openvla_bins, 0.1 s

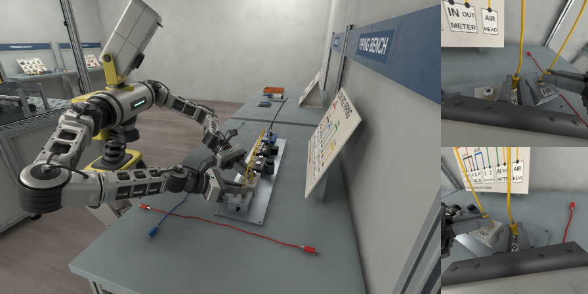R 67 130 711, 92 20 35, 25 40 -88, 12. L 99 94 789, 64 59 -49, -74 30 -61, 12. Base. Camera 497, -2 -91 -42

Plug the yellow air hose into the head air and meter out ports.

128 128 128 128 128 128 1 128 128 128 127 128 128 1 128 128 128
